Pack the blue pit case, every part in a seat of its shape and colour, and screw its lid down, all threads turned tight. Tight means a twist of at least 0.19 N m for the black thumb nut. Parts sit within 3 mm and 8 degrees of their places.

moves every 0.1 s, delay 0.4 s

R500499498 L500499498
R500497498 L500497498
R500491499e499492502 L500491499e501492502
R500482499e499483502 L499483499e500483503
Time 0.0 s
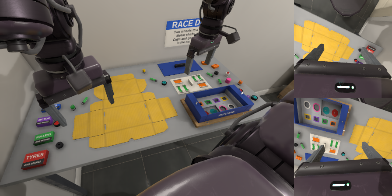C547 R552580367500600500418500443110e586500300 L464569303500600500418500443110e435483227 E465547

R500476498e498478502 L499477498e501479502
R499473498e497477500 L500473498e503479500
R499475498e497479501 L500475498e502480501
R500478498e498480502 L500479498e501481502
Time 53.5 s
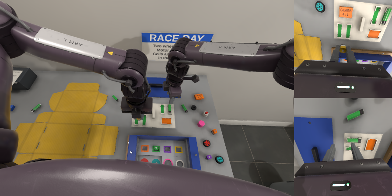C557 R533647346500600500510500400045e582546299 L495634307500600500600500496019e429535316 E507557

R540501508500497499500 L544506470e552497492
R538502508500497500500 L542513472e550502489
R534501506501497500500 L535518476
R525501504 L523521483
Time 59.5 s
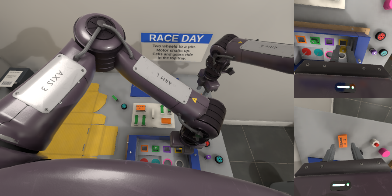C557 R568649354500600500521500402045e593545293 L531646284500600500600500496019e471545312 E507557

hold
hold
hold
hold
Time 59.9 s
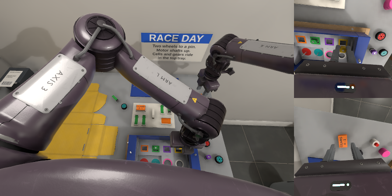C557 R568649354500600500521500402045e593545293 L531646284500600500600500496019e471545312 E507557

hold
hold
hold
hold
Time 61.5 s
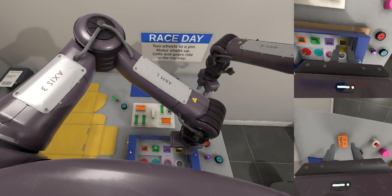C557 R568649354500600500521500402045e593545293 L531646284500600500600500496019e471545312 E507557

hold
hold
hold
hold
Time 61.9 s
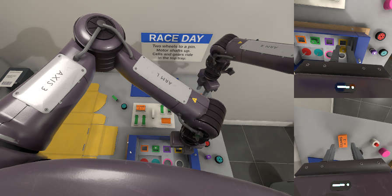C557 R568649354500600500521500402045e593545293 L531646284500600500600500496019e471545312 E507557

hold
hold
hold
hold
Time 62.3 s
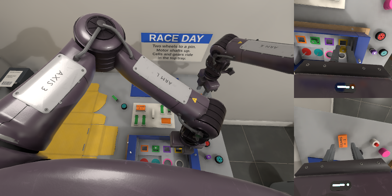C557 R568649354500600500521500402045e593545293 L531646284500600500600500496019e471545312 E507557

hold
hold
hold
hold
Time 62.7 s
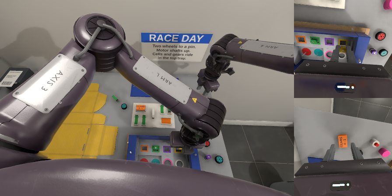C557 R568649354500600500521500402045e593545293 L531646284500600500600500496019e471545312 E507557

hold
hold
hold
hold
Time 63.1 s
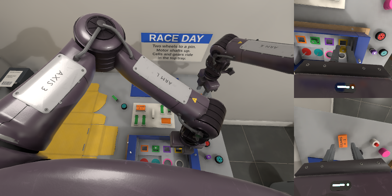C557 R568649354500600500521500402045e593545293 L531646284500600500600500496019e471545312 E507557

hold
hold
hold
hold
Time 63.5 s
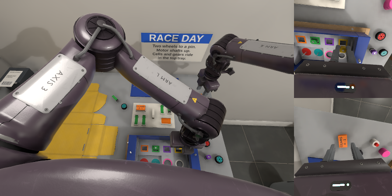C557 R568649354500600500521500402045e593545293 L531646284500600500600500496019e471545312 E507557

hold
hold
hold
hold
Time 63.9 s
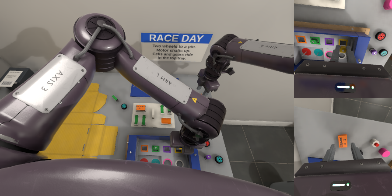C557 R568649354500600500521500402045e593545293 L531646284500600500600500496019e471545312 E507557

hold
hold
hold
hold
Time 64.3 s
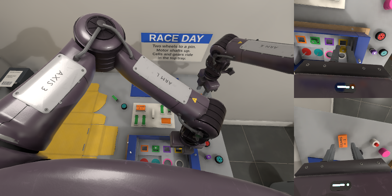C557 R568649354500600500521500402045e593545293 L531646284500600500600500496019e471545312 E507557

hold
hold
hold
hold
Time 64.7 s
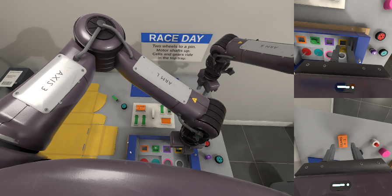C557 R568649354500600500521500402045e593545293 L531646284500600500600500496019e471545312 E507557

hold
hold
hold
hold
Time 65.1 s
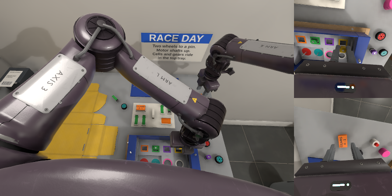C557 R568649354500600500521500402045e593545293 L531646284500600500600500496019e471545312 E507557

hold
hold
hold
hold
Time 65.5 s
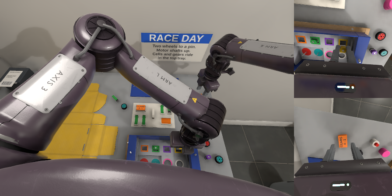C557 R568649354500600500521500402045e593545293 L531646284500600500600500496019e471545312 E507557

hold
hold
hold
hold
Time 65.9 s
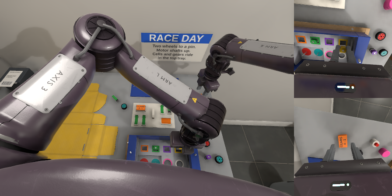C557 R568649354500600500521500402045e593545293 L531646284500600500600500496019e471545312 E507557

hold
hold
hold
hold
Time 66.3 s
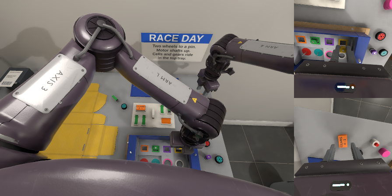C557 R568649354500600500521500402045e593545293 L531646284500600500600500496019e471545312 E507557

hold
hold
hold
hold
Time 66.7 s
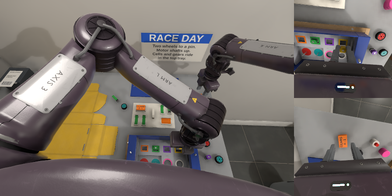C557 R568649354500600500521500402045e593545293 L531646284500600500600500496019e471545312 E507557

hold
hold
hold
hold
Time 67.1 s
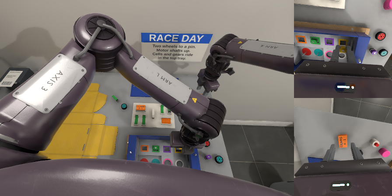C557 R568649354500600500521500402045e593545293 L531646284500600500600500496019e471545312 E507557

hold
hold
hold
hold
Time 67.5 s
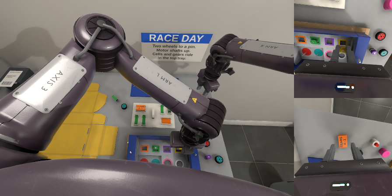C557 R568649354500600500521500402045e593545293 L531646284500600500600500496019e471545312 E507557

hold
hold
hold
hold
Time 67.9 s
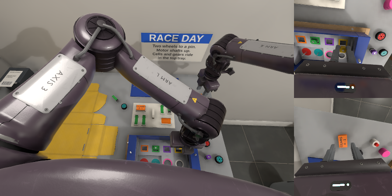C557 R568649354500600500521500402045e593545293 L531646284500600500600500496019e471545312 E507557

hold
hold
hold
hold
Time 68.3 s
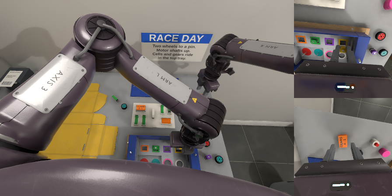C557 R568649354500600500521500402045e593545293 L531646284500600500600500496019e471545312 E507557

hold
hold
hold
hold
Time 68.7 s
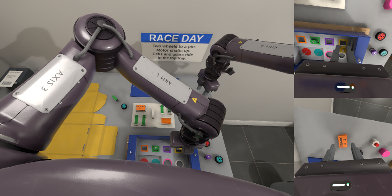C557 R568649354500600500521500402045e593545293 L531646284500600500600500496019e471545312 E507557

hold
hold
hold
hold
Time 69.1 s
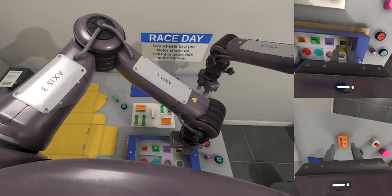C557 R568649354500600500521500402045e593545293 L531646284500600500600500496019e471545312 E507557

hold
hold
hold
hold
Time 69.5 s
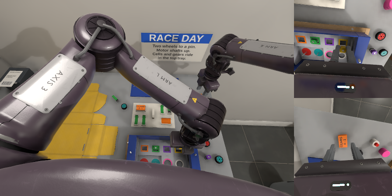C557 R568649354500600500521500402045e593545293 L531646284500600500600500496019e471545312 E507557

hold
hold
hold
hold
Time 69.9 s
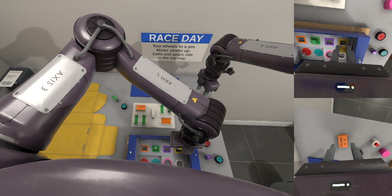C557 R568649354500600500521500402045e593545293 L531646284500600500600500496019e471545312 E507557

hold
hold
hold
hold
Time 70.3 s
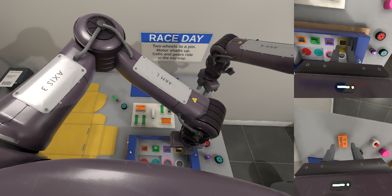C557 R568649354500600500521500402045e593545293 L531646284500600500600500496019e471545312 E507557

hold
hold
hold
hold
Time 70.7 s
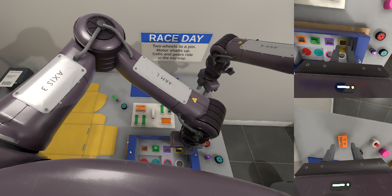C557 R568649354500600500521500402045e593545293 L531646284500600500600500496019e471545312 E507557

hold
hold
hold
hold
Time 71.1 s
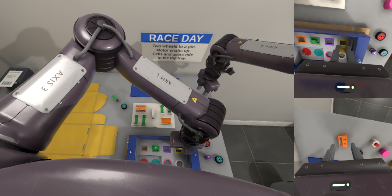C557 R568649354500600500521500402045e593545293 L531646284500600500600500496019e471545312 E507557

hold
hold
hold
hold
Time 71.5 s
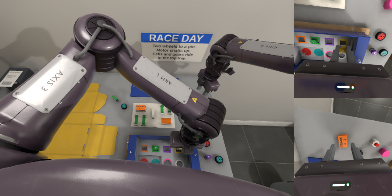C557 R568649354500600500521500402045e593545293 L531646284500600500600500496019e471545312 E507557

hold
hold
hold
hold
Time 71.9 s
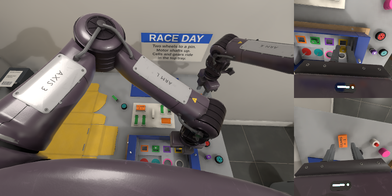C557 R568649354500600500521500402045e593545293 L531646284500600500600500496019e471545312 E507557

hold
hold
hold
hold
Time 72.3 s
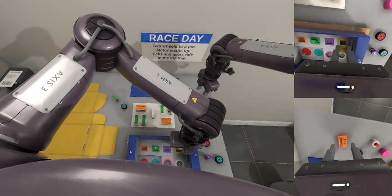C557 R568649354500600500521500402045e593545293 L531646284500600500600500496019e471545312 E507557

hold
hold
hold
hold
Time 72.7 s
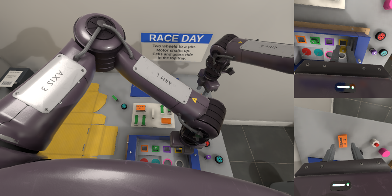C557 R568649354500600500521500402045e593545293 L531646284500600500600500496019e471545312 E507557

hold
hold
hold
hold
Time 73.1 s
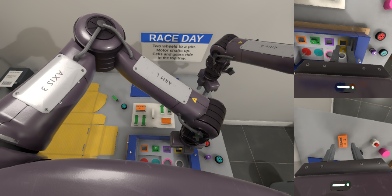C557 R568649354500600500521500402045e593545293 L531646284500600500600500496019e471545312 E507557

hold
hold
hold
hold
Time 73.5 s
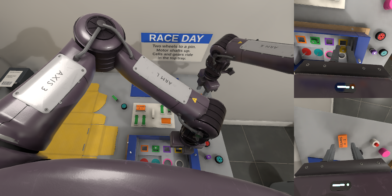C557 R568649354500600500521500402045e593545293 L531646284500600500600500496019e471545312 E507557

hold
hold
hold
hold
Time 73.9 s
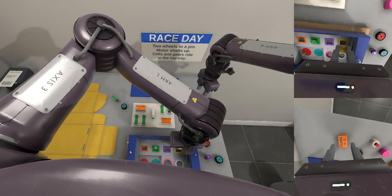C557 R568649354500600500521500402045e593545293 L531646284500600500600500496019e471545312 E507557

hold
hold
hold
hold
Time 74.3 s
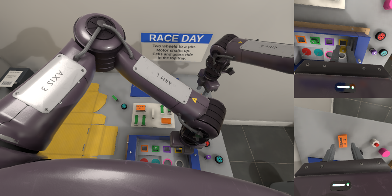C557 R568649354500600500521500402045e593545293 L531646284500600500600500496019e471545312 E507557

hold
hold
hold
hold
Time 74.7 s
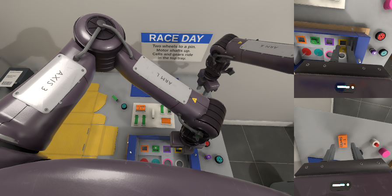C557 R568649354500600500521500402045e593545293 L531646284500600500600500496019e471545312 E507557

hold
hold
hold
hold
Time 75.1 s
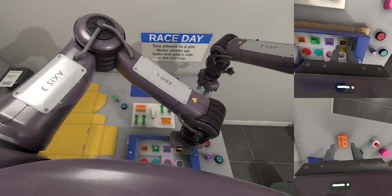C557 R568649354500600500521500402045e593545293 L531646284500600500600500496019e471545312 E507557

hold
hold
hold
hold
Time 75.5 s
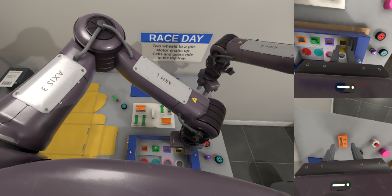C557 R568649354500600500521500402045e593545293 L531646284500600500600500496019e471545312 E507557

hold
hold
hold
hold
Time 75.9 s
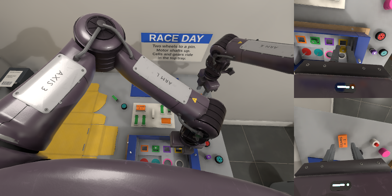C557 R568649354500600500521500402045e593545293 L531646284500600500600500496019e471545312 E507557

hold
hold
hold
hold
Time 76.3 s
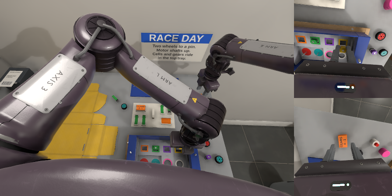C557 R568649354500600500521500402045e593545293 L531646284500600500600500496019e471545312 E507557

hold
hold
hold
hold
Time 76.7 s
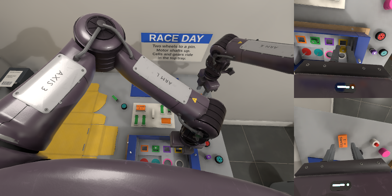C557 R568649354500600500521500402045e593545293 L531646284500600500600500496019e471545312 E507557

hold
hold
hold
R499503499 L499506499
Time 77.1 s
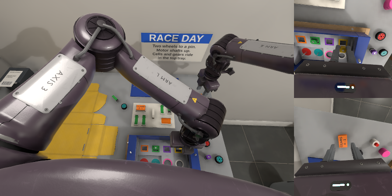C557 R568649354500600500521500402045e593545293 L531646284500600500600500496019e471545312 E507557

R500509499500501500500 L499513499
R500516499500502500500 L499516499
R500519499 L499514499
R499515499 L499511500
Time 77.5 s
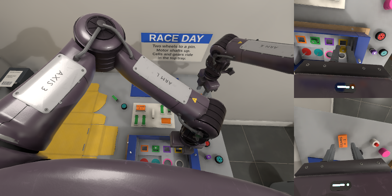C557 R568650354500600500521500402045e593546293 L531646284500600500600500496019e472545311 E507557

R499508499 L499507500
R499503498
hold
R499499499 L499499499500499500500
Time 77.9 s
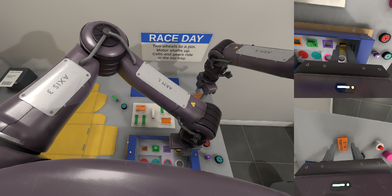C557 R569657354500600500519500402045e592550294 L531653284500600500600500496019e473549311 E507557

hold
hold
hold
hold
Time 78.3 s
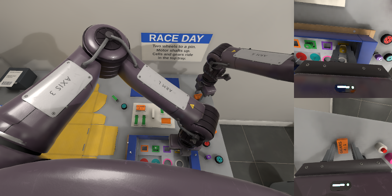C557 R569659354500600500519500402045e591551294 L531655284500600500600500496019e473549311 E507557

hold
hold
hold
hold
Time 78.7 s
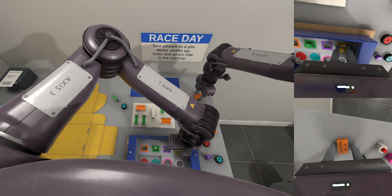C557 R569659354500600500519500402045e591551294 L531655284500600500600500497019e473550311 E507557

hold
hold
hold
hold
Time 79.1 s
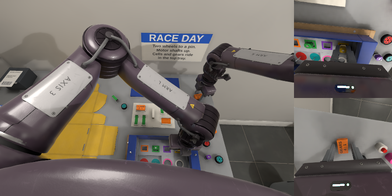C557 R569659354500600500519500402045e591551294 L531655284500600500600500497019e473550311 E507557

hold
hold
hold
hold
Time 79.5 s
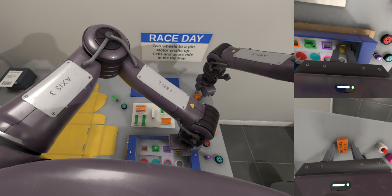C557 R569659354500600500519500402045e591551294 L531655284500600500600500497019e473550311 E507557

hold
hold
hold
hold
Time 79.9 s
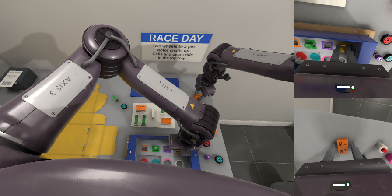C557 R569659354500600500519500402045e591551294 L531655284500600500600500497019e473550311 E507557

hold
hold
hold
hold
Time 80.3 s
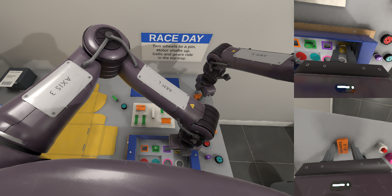C557 R569659354500600500519500402045e591551294 L531655284500600500600500497019e473550311 E507557

hold
hold
hold
hold
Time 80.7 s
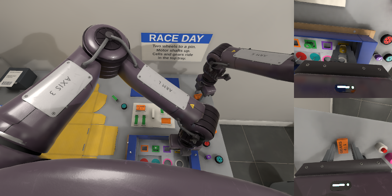C557 R569659354500600500519500402045e591551294 L531655284500600500600500497019e473550311 E507557

hold
hold
hold
hold
